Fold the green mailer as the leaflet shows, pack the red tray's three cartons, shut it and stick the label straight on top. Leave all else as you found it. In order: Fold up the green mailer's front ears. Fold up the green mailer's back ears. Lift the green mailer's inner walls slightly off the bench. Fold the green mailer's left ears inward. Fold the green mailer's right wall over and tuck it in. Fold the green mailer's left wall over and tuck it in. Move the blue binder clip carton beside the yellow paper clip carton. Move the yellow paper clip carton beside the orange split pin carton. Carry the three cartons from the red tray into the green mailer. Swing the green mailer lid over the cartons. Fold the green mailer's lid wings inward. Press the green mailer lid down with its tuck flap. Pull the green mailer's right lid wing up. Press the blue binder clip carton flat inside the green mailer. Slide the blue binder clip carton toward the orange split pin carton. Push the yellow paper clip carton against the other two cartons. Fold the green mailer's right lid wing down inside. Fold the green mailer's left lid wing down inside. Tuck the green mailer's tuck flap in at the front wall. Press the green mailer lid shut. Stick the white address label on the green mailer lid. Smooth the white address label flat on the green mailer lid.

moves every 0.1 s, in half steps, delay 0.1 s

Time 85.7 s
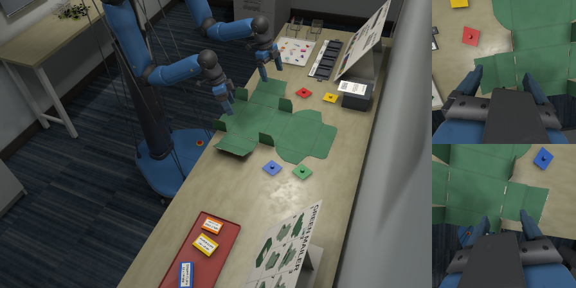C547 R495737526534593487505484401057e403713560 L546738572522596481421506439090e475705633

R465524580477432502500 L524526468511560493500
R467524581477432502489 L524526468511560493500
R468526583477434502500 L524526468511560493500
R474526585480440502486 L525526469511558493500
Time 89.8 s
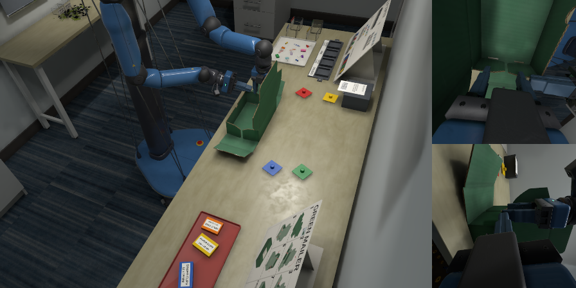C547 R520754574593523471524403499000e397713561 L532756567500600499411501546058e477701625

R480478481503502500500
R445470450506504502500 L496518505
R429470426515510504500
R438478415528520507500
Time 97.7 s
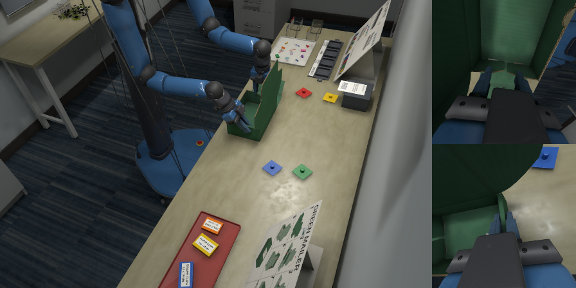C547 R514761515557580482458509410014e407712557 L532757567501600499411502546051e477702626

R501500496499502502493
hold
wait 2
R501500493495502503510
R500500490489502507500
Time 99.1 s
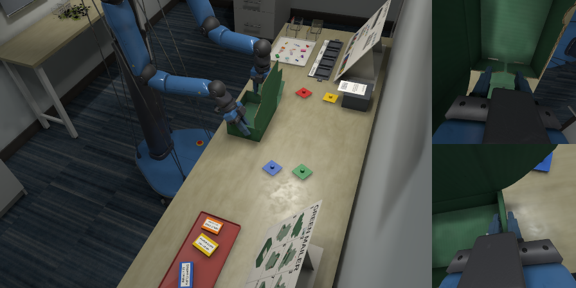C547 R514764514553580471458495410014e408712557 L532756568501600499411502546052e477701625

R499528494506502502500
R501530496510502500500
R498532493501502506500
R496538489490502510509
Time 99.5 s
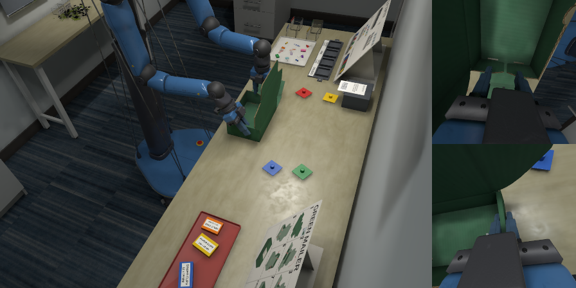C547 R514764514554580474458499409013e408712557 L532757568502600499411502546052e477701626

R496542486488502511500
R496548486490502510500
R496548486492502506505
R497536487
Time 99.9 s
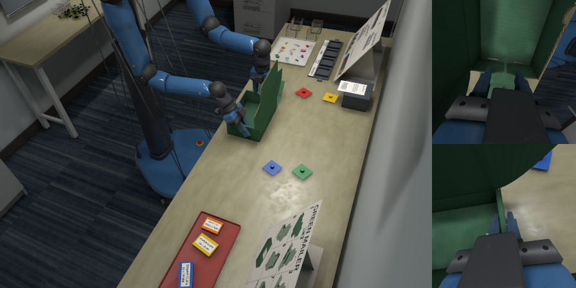C547 R513767513551580469458492410017e409712557 L532757568501600498411502546052e477701626

R496534489
R496534489496502505490
R495528488496502505500
R495524488
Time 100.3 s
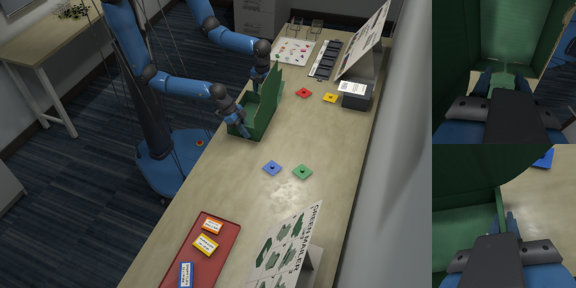C547 R514768513552580470458493410015e409712557 L532757568501600498411502546052e477701625

R495522488
hold
hold
R495518488 L496516492
R495514488 L495510488
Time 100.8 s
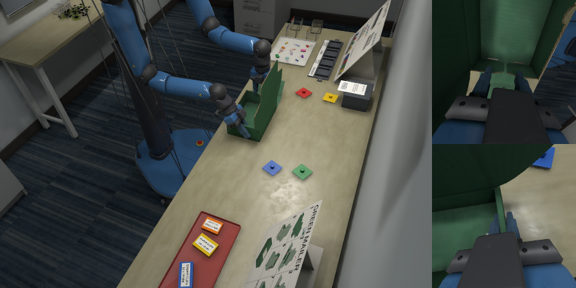C547 R514768513552580470458493410015e409712557 L532757568501600499411502546052e477701625

R496512489 L495490491
R496512489 L500468500499494502491
L509464518495468503500
L515480536490438510481
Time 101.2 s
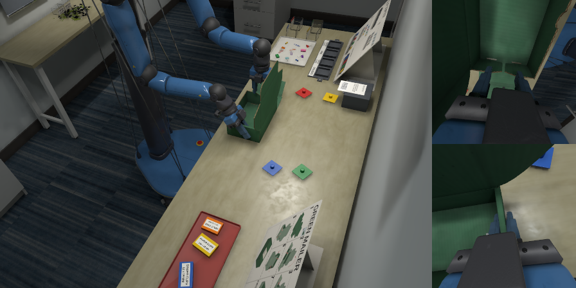C547 R513768512552580470457494410015e408712557 L531752567500600498409501541051e477702626

L518488544487424513500
L521488543487422513490
L520488542488424511500
L520488542488424511490
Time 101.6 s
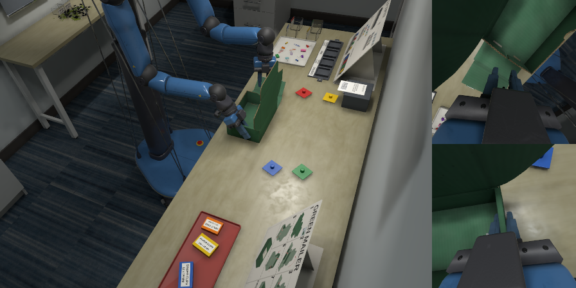C547 R513768512552580470457494410015e408712557 L535749575496599488400495493023e477704632

L520488542487422510500
L520490542487422510494
L521490543487426513500
L526496544487430513495
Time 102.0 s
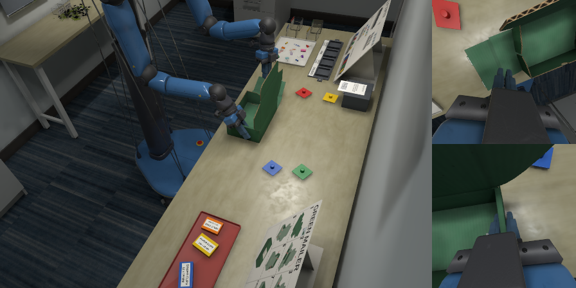C547 R513768512552580470457494410015e408712557 L539746585499597476422484439005e474707640

L527516549488444511500
L529540553491460508500
L531564554491478505500
L530578548491494505500
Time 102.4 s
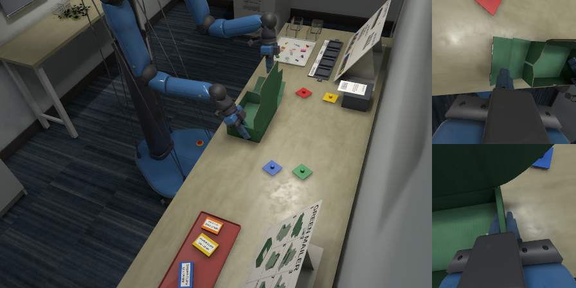C547 R513768512552580470457494410015e408712557 L544749596503595468456472414000e471709647

L519580531
L507568511
L501546498500500500500
L501524498
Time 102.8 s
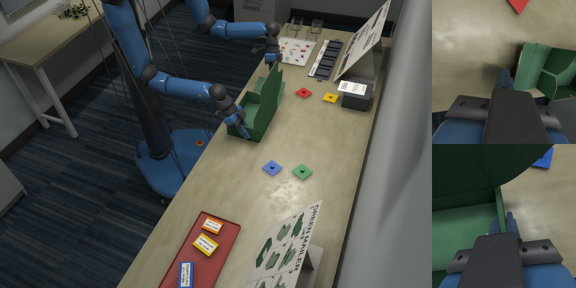C547 R513768512552580470457494410015e408712557 L548767603501593464459467415000e472709649

hold
hold
hold
hold
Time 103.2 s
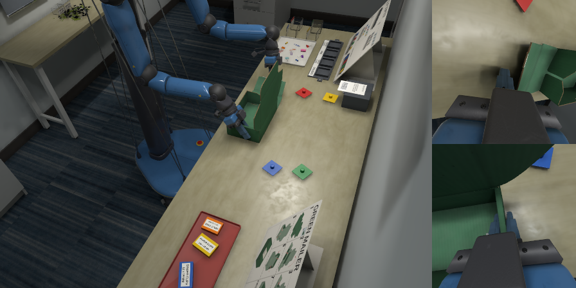C547 R513768512552580470457494410015e408712557 L548768603502593464459467415000e472709649

L501502498
L504504498
hold
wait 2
L499478476493500502524
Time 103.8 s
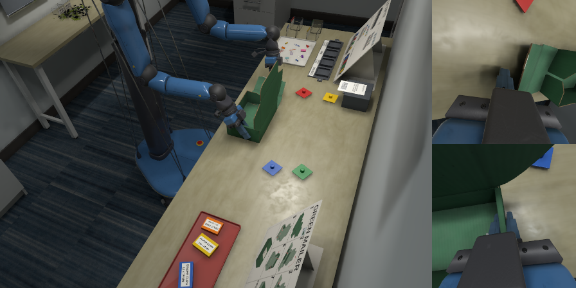C547 R513768512552580470457494410015e408712557 L549769603502593464459467415000e472709649

L500456453488500505540
L499448450482500506540
L498450455475498505540
L494454451469496506540
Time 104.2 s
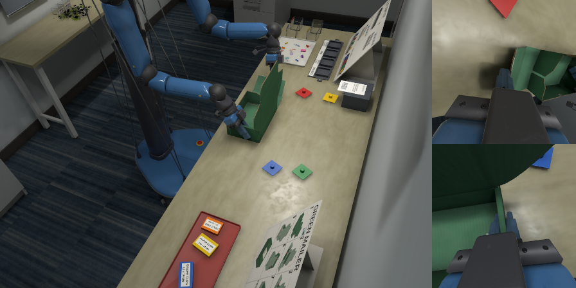C547 R513768512552580470457494410015e408712557 L548759594499589453461457419005e474708648

L489458441465494508540
L484474440463494511540
L480494442461494512529
L480504439463494511500
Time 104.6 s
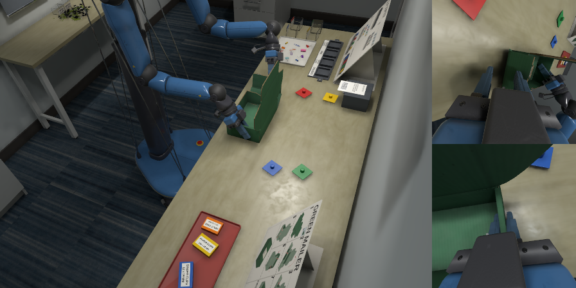C547 R513768512552580470457494410015e409712557 L545752582496573432468434432062e472709649

L481506435468494507497
L479504434480492502500
L478504435495492496492
L480508445512494489500
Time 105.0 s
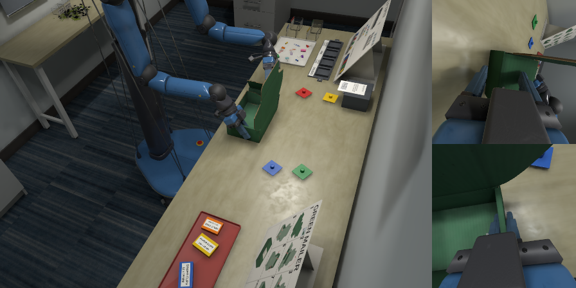C547 R513768512552580470457494410015e408712557 L541752570496558419473421445070e470709648

L486514460527494480490
L489520470537492474500
L489522475544492469492
L494522485549492463500
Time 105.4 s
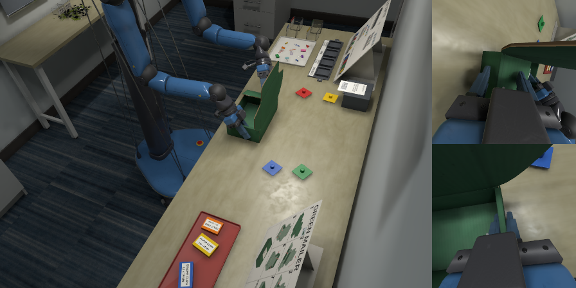C547 R513768512552580470457494410015e409712557 L537755560509571430467436431060e465710645

L498522493550494461485
L503528500547494459500
L503528500538496457493
L505528504528498466500
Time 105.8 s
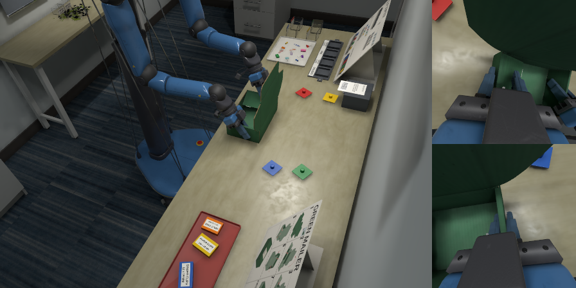C547 R513768512552580470457494410015e409712557 L537759560542584465457484411035e460710641

L505526507522500479490
L507522511520500488490
L505518507516500493490
L505514507510498498490
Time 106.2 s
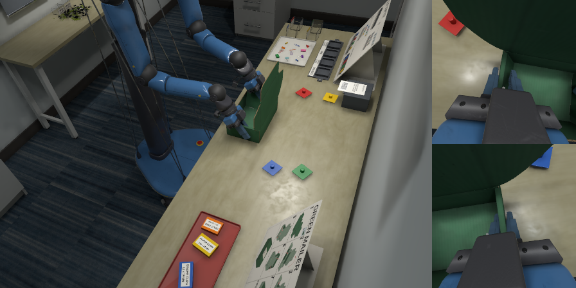C547 R513768512552580470457494410015e408712557 L538761562555580477456504410025e459710639

L505512507503498500490
L505510507497498503500
L503506505492498506500
L503504505490500510500
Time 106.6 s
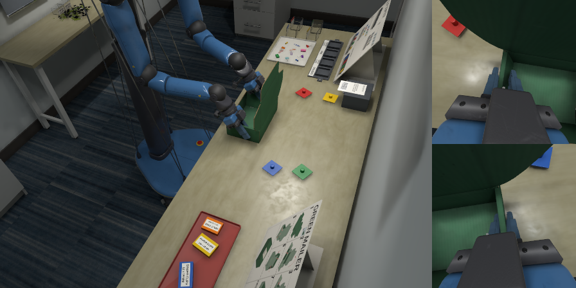C547 R513768512552580470457494410015e408712557 L538762562556580478456506410025e459710639

L503500505488500508500
L503498503489498507490
L504496501492498506490
L503496500497498503491
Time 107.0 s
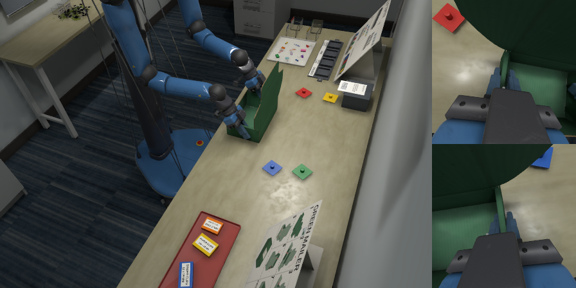C547 R513768512552580470457494410015e408712557 L538761562551580469456493410018e458711643

L503498500500498500492
L502498501501498498492
L502496501501498498492
hold
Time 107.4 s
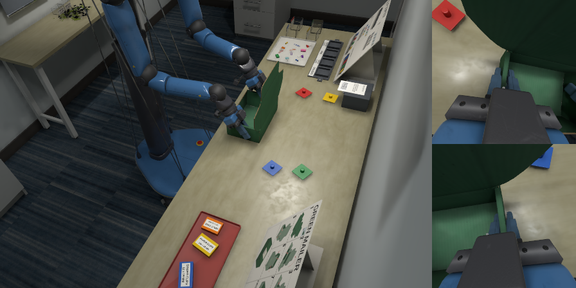C547 R513768512552580470457494410015e408712557 L538761562549580467457490411016e458711643

L501498498
hold
hold
hold
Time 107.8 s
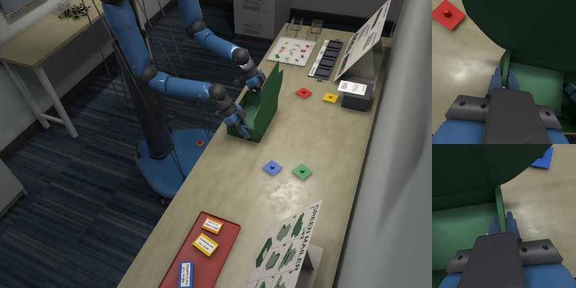C547 R513768512552580470457494410015e408712557 L538761562549580467457490410015e458711643

hold
L502500501508500496509
L503502503514500493500
L505508504514498493500
L503514505515498494500
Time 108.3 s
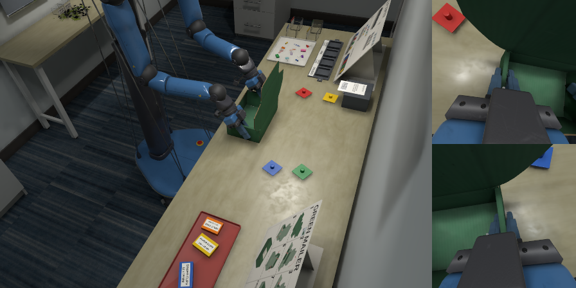C547 R513768512552580470457494410015e408712557 L538761562551580469455494411016e458711643

L503524505515498494506
L504534508517498496500
L505542509517498496504
L505548512515498497490
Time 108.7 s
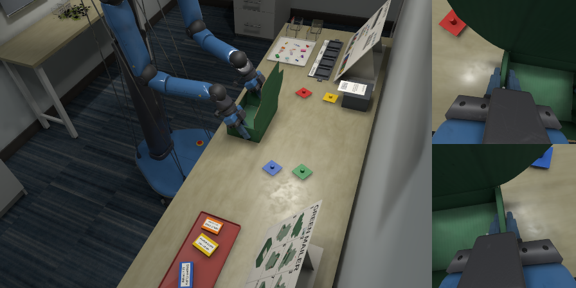C547 R513768512552580470457494410015e409712557 L539762562555580475456503410019e459710641

L505548512510496500500
L505548512507494504491
L504548508503494505491
L502550507501494506492
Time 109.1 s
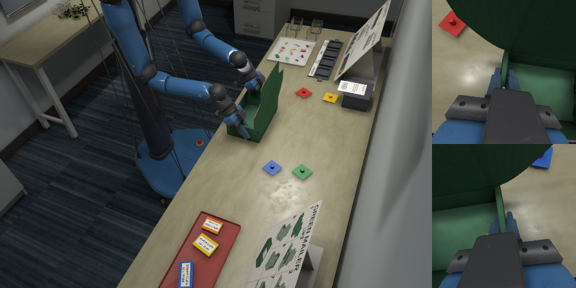C547 R513768512552580470457494410015e409712557 L539762562554579473455500411016e459710641

L504554508509494502500
L505556512520496498504
L506562515521496497500
L507566516520496498500
